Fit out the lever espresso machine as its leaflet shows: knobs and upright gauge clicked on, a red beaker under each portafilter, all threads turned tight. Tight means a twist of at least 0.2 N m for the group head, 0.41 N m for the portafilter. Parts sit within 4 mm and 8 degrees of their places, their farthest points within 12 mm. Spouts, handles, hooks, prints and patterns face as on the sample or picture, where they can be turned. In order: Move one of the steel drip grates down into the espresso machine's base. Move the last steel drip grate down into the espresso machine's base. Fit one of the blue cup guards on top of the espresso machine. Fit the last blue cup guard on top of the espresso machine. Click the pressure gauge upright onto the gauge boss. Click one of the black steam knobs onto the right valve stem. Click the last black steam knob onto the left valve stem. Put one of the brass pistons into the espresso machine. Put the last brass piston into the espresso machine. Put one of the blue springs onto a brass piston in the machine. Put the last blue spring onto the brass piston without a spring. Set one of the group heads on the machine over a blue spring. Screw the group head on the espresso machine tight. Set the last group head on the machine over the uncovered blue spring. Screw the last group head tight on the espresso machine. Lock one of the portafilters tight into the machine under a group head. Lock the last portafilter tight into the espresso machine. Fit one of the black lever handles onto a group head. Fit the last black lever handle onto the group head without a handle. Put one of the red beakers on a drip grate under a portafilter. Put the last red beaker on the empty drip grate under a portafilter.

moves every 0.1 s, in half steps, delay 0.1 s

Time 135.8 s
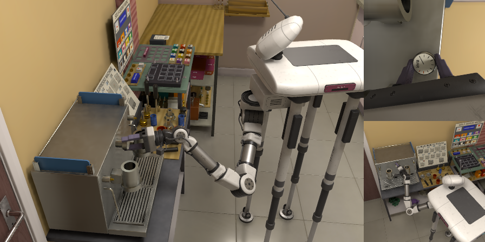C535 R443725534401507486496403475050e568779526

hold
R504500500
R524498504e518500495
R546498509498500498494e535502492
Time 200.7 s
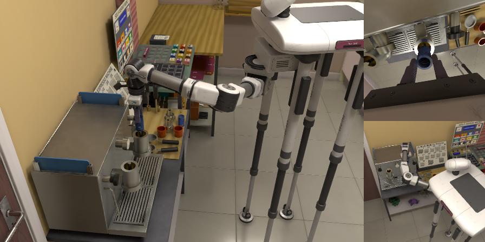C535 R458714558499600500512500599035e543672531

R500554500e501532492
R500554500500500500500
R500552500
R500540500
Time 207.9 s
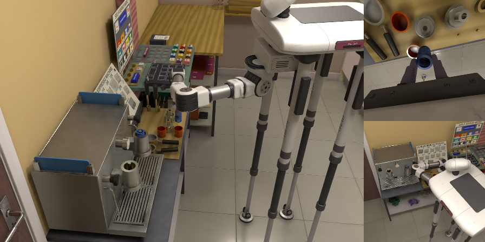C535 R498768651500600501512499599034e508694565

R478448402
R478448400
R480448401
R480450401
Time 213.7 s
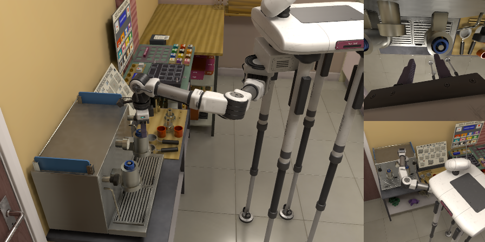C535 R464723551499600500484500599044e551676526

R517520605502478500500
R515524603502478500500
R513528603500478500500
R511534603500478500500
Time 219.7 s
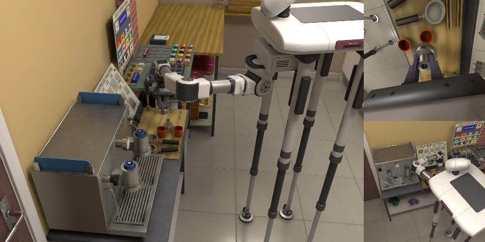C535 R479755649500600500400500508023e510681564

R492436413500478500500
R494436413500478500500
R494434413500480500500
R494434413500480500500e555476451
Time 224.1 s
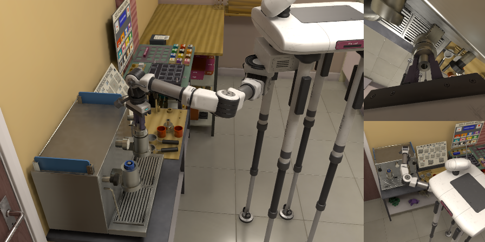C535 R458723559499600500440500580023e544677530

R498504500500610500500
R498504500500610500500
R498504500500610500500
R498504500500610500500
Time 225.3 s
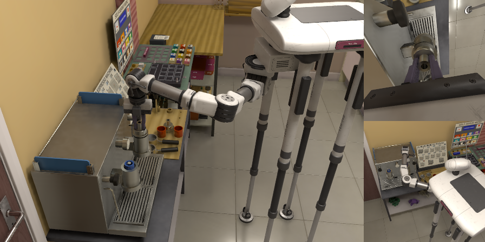C535 R458723558499600500598501483023e543681529

R500504502500610498500
R500502502500610500500e500500500
R500502502500610498500e504480502
R500502502500610498500
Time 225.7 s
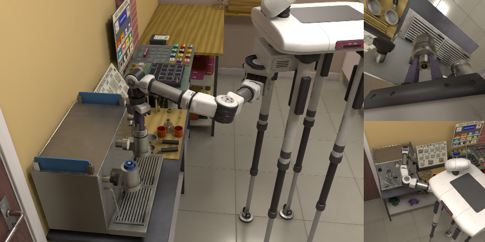C535 R458723558499600500556501417023e543682529

R500502502500608500500
R500502500500600500500
R500502500500564498500
R500502500500524498500
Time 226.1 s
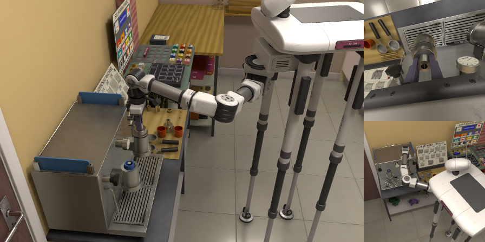C535 R458723558499600500486500401023e543681529

hold
hold
R500502500500500500540
R500500500500492500500
R500500500500450500500
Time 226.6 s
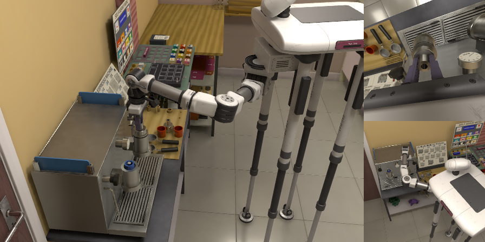C535 R458723559499600500482500402023e543682529

R500500500500406500500
R500500500500382500500
R500500500500378500500
R500500500500378500500
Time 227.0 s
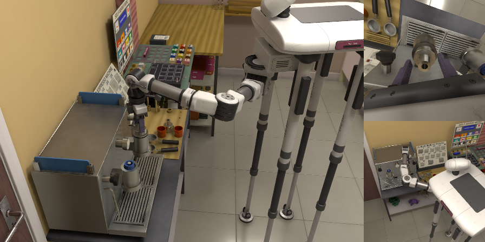C535 R458724559499600500548501412063e543680529

R500498500502378500500
R500498500502378500500
R500500498500378500500
R500500500500378500500
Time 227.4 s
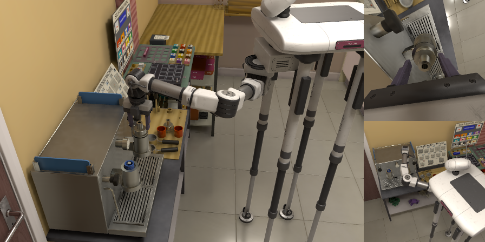C535 R458723558499600501598501482063e544677530

R500500500500378500500
R500500500500378500500
R500500500500378500500
R500500500502378500500
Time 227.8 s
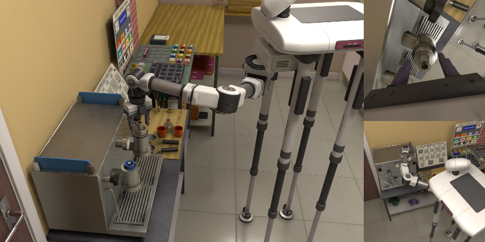C535 R458723559499600500575501566063e544673530

R500500500502376500500
R498500500500376500500
R500500500500378500500
R500498500500378500500
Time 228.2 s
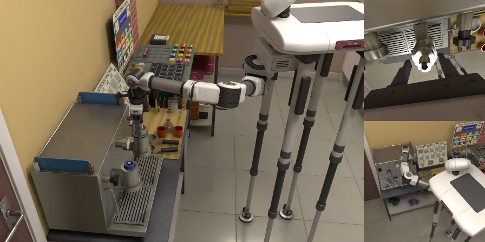C535 R458724558499600500495500600063e545668532

R502500500500378500500e500494502
R500504500500378500500
R500512500502378500500
R498512500500378500500e498506498
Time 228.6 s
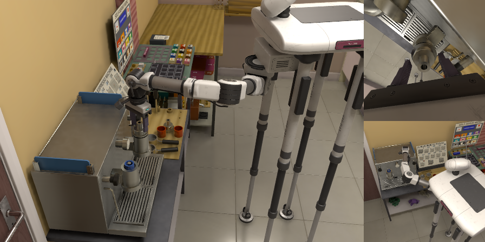C535 R458724558499600500419499559063e545666532

R500510500500378500500e496514496
R500512500502378500500
R500512500502378500500
R500512500500378500500
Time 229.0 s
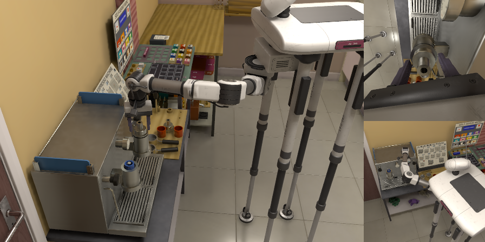C535 R458727558499600501404499473063e546666532

R500510500500386498460
R500506500500428498460
R500502500500472500460
R500500500500496500460
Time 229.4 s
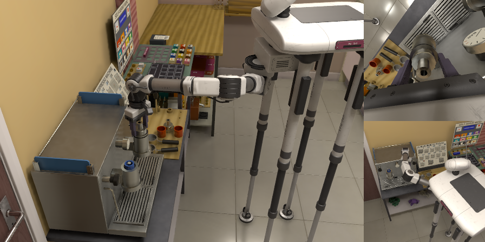C535 R458728558499600500440500420055e545662534

R498500498500500500490
R498500500500500500490
R500500500500510500490
R500500500500552500500
R500500498500596500500
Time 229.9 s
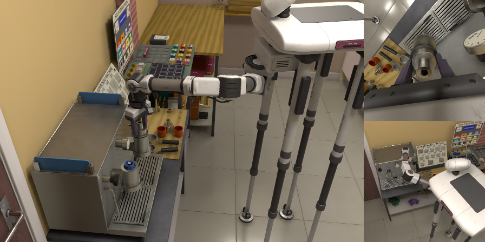C535 R458728559499600500439500421052e545662534

R498500498500618500500
R498500498500620502500
R498500498500622502500
R498500498500622502500
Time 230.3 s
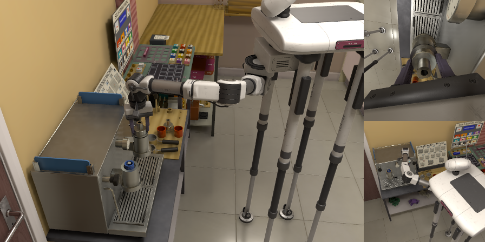C535 R458729559499600500401500487052e545666532

R498500498500622502500
R496500498500622502500
R496500498500622502500
R496500498500622502500e494530494
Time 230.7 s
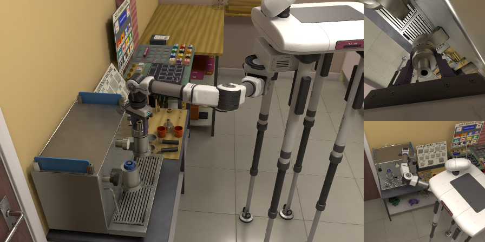C535 R458729559500600500428500569052e545671531

R496500498500622502500
R496500500500624502500
R496500500500624502500
R496500500502622502500
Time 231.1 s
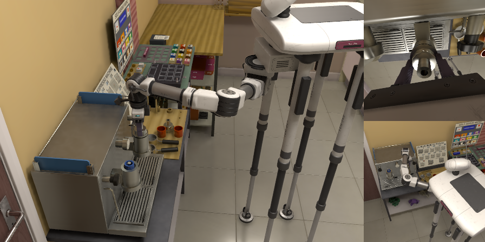C535 R458729558500600500509500600052e544676529

R496500500502622502500
R496500502502622502500
R496500502502622500500
R496500502502622500500
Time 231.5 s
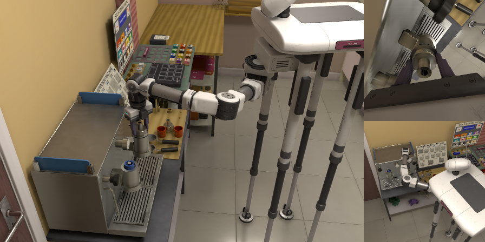C535 R458729558499600500583501555052e544679529

R498500502502624500500
R498500502502624500500
R498500502500622500500
R498498502500622500500
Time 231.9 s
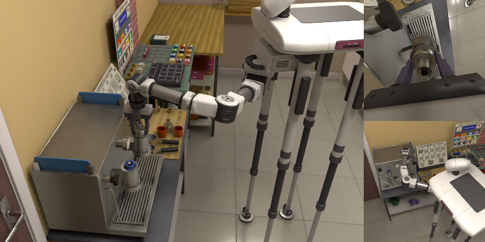C535 R458729558499600500595501469052e543682529

R500498502500622500500
R500498502500614500500
R500498502500574500500
hold
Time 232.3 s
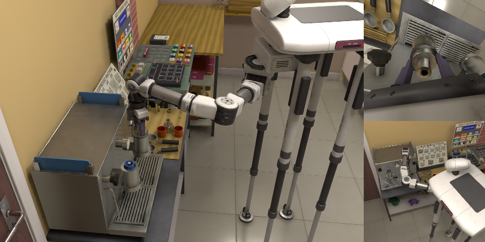C535 R458729558499600500538501407052e543684529

hold
hold
hold
R500498500500550500500
R500498500500592500511
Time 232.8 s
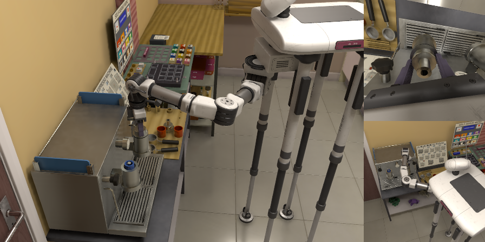C535 R458729558499600500526500403052e543684529

R500498500500570500500
R500498500500526500500
hold
R500500500500492500500
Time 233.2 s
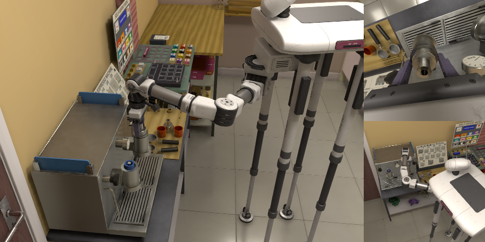C535 R458729558499600500481500402063e543685529

R500500500500450500500
R500500500500406500500
R500500500500382500500
R500502500502378500500e500496500
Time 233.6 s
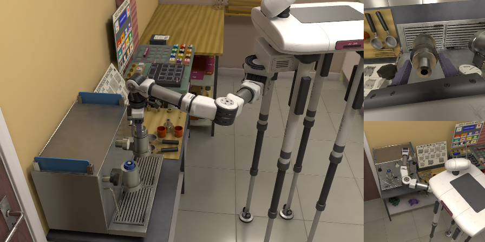C535 R458728559499600500516500401063e543684529

R500502500502378500500
R500500500500378500500
R500498500500378500500
R500500500500378500500
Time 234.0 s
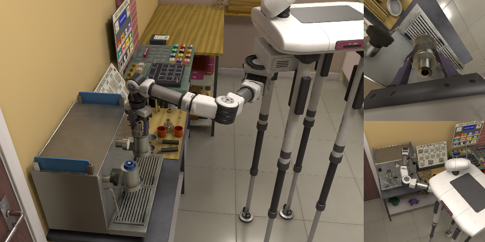C535 R458729558499600500587501451063e543683529

R500500498502378500500
R500500500502376500500
R500500500500376500500
R500500500500378498500e500492502
